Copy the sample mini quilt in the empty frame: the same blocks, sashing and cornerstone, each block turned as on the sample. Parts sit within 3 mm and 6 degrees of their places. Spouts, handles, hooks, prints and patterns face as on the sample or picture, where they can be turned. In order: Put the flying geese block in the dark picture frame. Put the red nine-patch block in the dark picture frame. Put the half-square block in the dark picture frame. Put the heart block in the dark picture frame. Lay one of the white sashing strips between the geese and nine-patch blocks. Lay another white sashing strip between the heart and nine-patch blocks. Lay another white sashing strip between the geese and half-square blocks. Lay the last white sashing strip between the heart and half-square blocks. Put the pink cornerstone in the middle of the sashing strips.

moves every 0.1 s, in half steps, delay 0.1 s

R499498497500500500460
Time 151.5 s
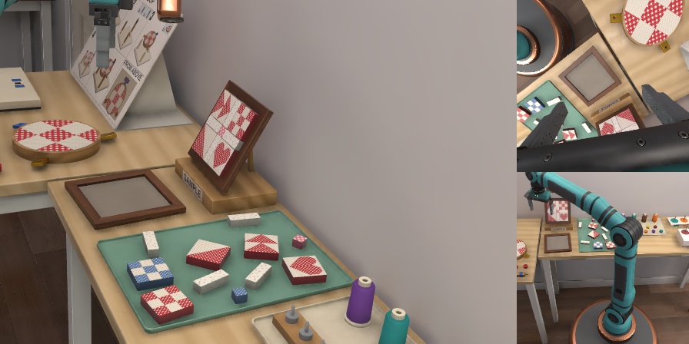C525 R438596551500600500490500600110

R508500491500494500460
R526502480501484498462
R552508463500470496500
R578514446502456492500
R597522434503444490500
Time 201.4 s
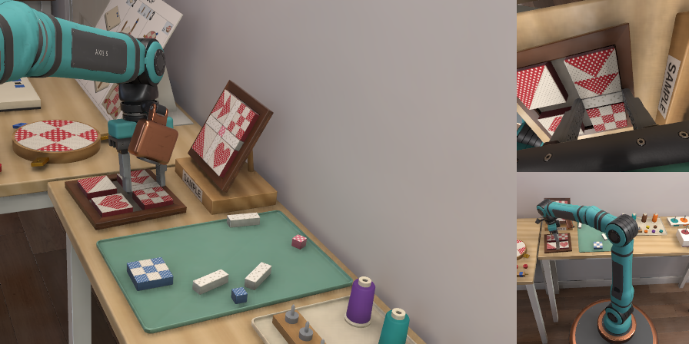C525 R458655543511598482586500552064

R499498497500500500500
R499492497
R498482496
R502464489
R511446474497498498500
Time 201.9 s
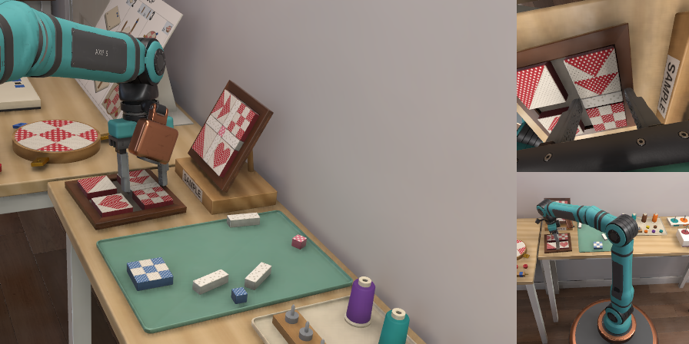C525 R458654543511598482586500552063

R527440446491496495500
R543446414487492490500
R558462388484490488506
R565474373482490487500
R568486368480490486500
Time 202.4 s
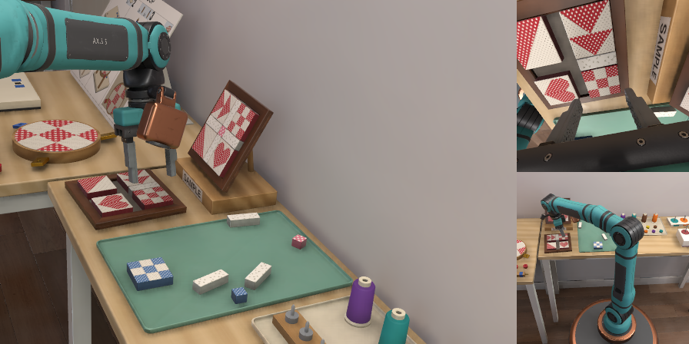C525 R464644531515596477584499555067

R568490368480490486500
R566496367480488486500
R566498367480488486500
R568502368480488483500
R568504368480488483500
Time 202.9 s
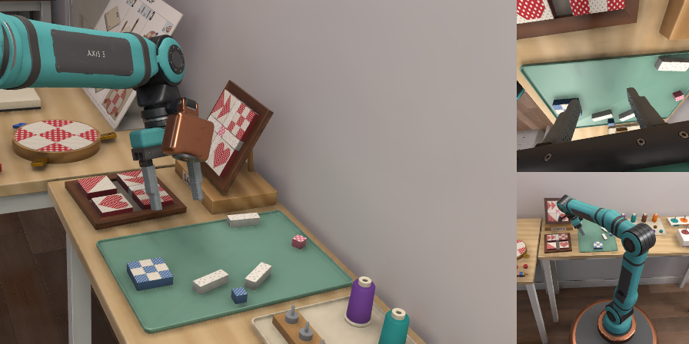C525 R478643504526591466579500561069

R567510370482490483500
R565516373484490484500
R554524392485492486500
R538530423488492488500
R521528457
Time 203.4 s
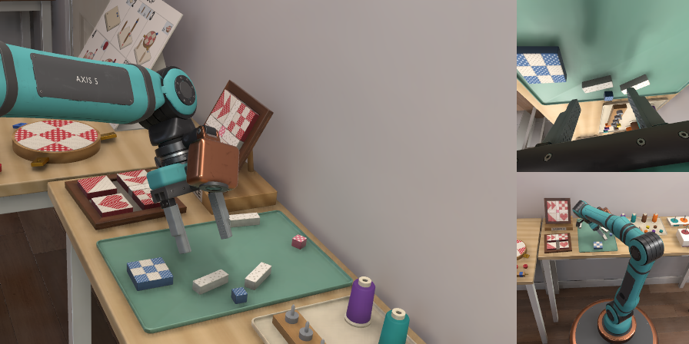C525 R491645478537583458574500567069

R509518480
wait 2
R498498499
hold
R498500499
R498508499
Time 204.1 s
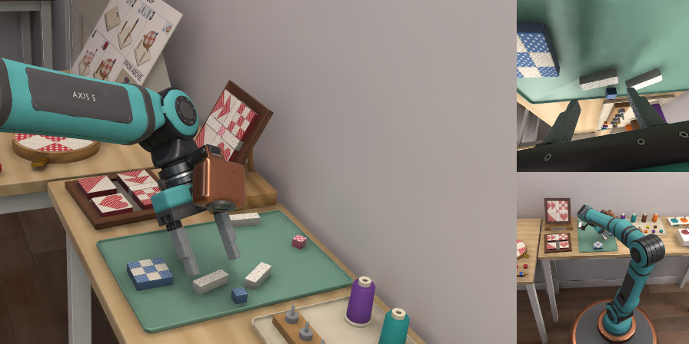C525 R494649472541580456573500568069

R497516498
R497522498
R497524498
R498520499
R498514499
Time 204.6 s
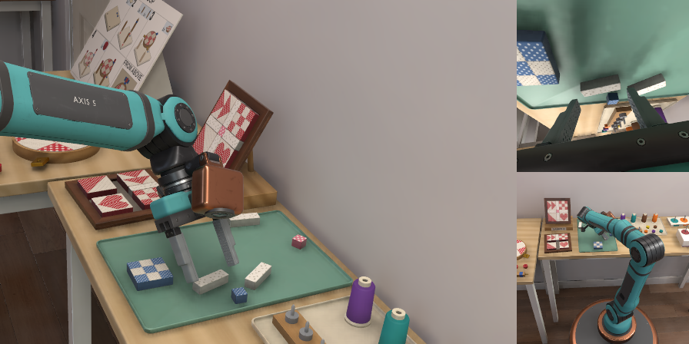C525 R494653472541580456573500568069

R498508499
R498502499500502500483
R498500499
hold
hold
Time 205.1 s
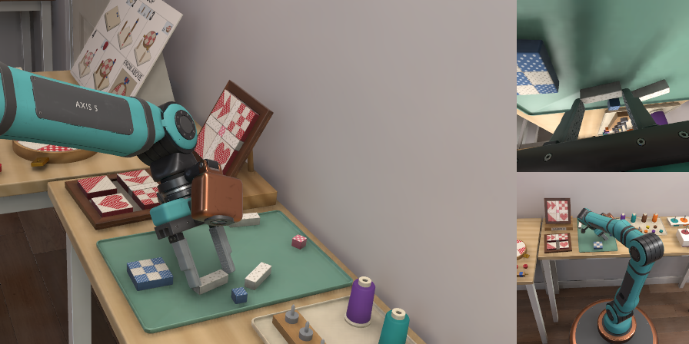C525 R494655472541580456573500568056

R498496499
R498488499
R497474501500498500500
R489454515502488501500
R475438534502476504500
R452440567505454507500
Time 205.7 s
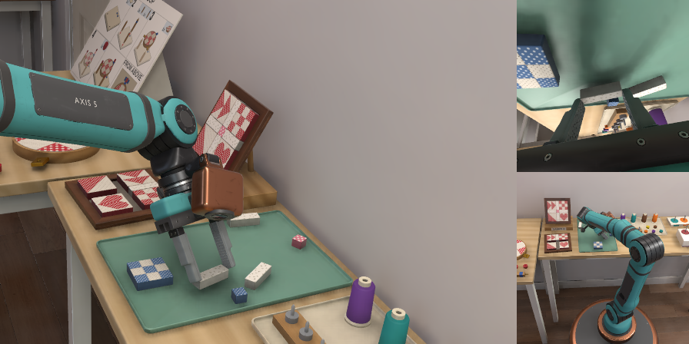C525 R494652473541580457572500569056

R433452595508436510500
R421468616509422512500
R416482624508416514500
R414490628507414516500
R412496627506414517500
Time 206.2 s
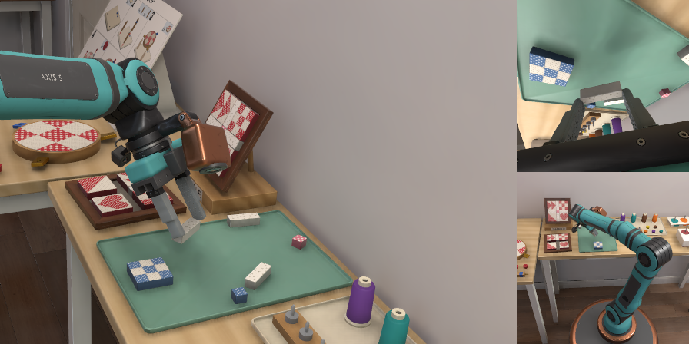C525 R482643492549585480537501593056

R412500627503414518500
R412504627501414519500
R416512624499416518500
R421518616498422515500
R439528589500438512500
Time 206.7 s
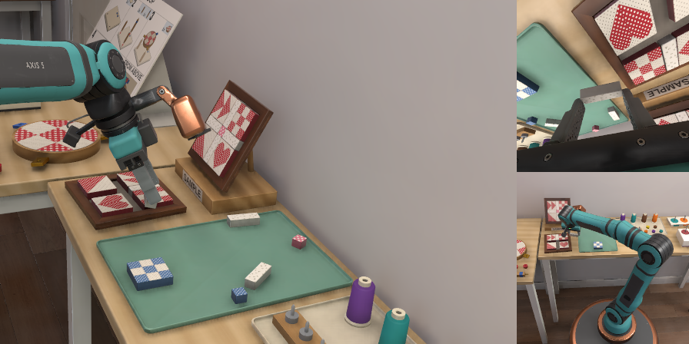C525 R464643518542591509476502597056

R457532558499458509500
R477526528
hold
R496504502
hold
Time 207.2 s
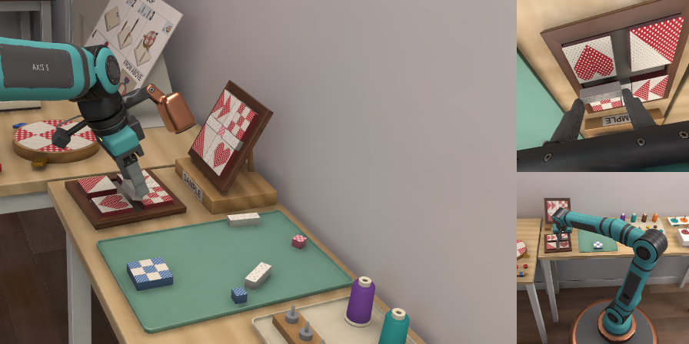C525 R456649531532593519449500586056

hold
R500504500
R501510498500498500500
R501512498
R499508497
R500504500
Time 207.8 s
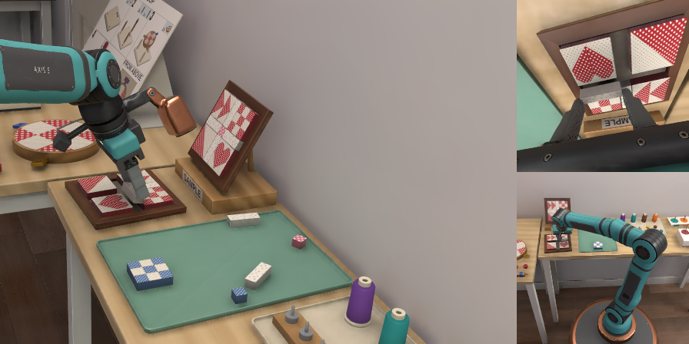C525 R456650531532593519448500586056

R500502500502500497500
R501504498508500486500
R498506496515500474500
R494510494522500466500
R493512496523500465500
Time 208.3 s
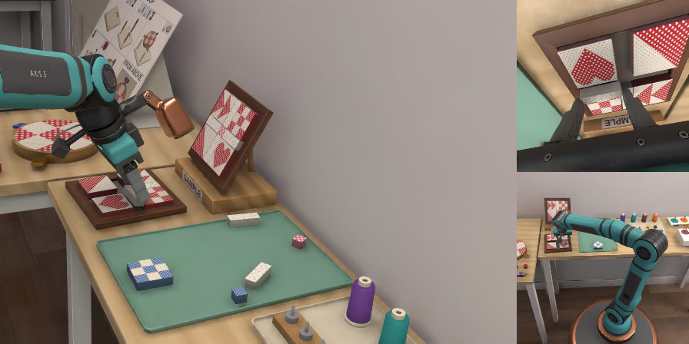C525 R456651531537590522448500586056

R494510494517500475500
R497506494
R499504495
R500504496
hold
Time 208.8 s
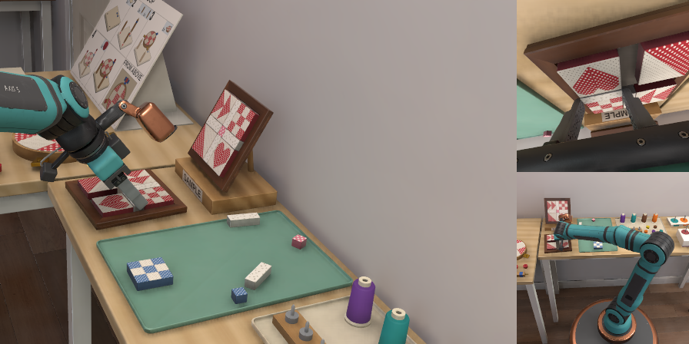C525 R456654530551580531448500586056

hold
hold
R499498497500500500510
R499498497500500500507
R498498499
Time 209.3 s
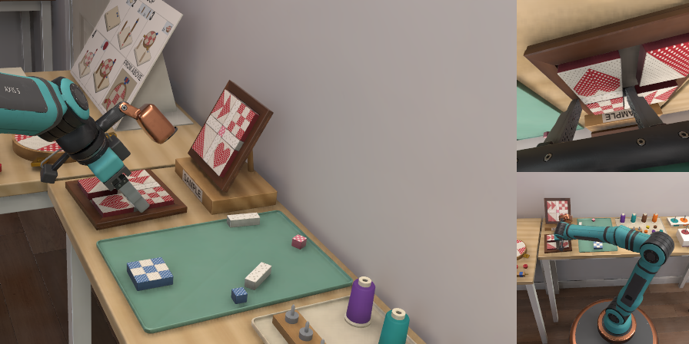C525 R456654530551580531448500586063

hold
R498492499
R498482499
R505464499501494498500
R518444497501482498500
R536438493501468498500
